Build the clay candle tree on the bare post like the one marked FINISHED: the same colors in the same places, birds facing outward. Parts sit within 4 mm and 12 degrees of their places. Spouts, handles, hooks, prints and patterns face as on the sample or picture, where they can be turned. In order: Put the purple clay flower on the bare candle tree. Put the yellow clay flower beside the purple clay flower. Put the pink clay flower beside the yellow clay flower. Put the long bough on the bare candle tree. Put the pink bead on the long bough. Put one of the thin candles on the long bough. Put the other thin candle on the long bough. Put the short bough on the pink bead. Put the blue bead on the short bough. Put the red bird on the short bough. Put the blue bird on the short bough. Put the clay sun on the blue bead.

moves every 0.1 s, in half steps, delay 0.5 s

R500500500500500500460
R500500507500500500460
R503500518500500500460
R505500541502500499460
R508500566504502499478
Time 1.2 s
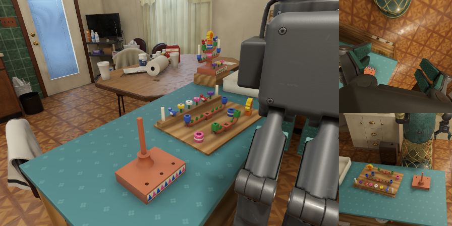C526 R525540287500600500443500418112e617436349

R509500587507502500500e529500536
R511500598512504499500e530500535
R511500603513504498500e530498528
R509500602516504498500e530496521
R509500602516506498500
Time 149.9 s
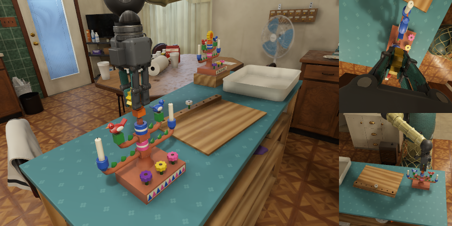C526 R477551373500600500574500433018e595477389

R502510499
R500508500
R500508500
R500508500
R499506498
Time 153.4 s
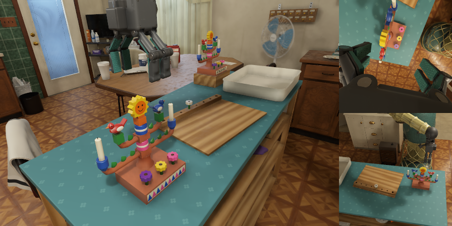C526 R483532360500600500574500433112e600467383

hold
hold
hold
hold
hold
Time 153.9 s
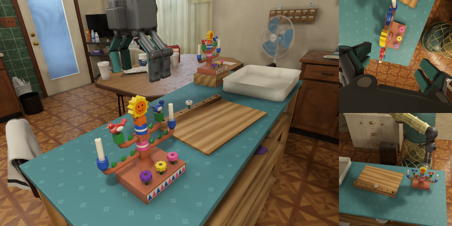C526 R483532360500600500574500433112e600467383

done
